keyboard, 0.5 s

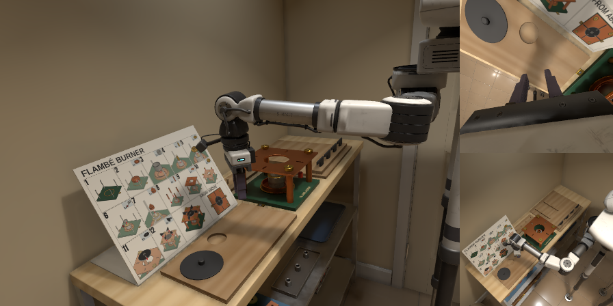R -7 346 729, 0 100 0, -19 0 98, 33. Base. Camera 482, -3 31 95, 100 10 0

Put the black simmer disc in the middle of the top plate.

> a73 f39 s84 q18
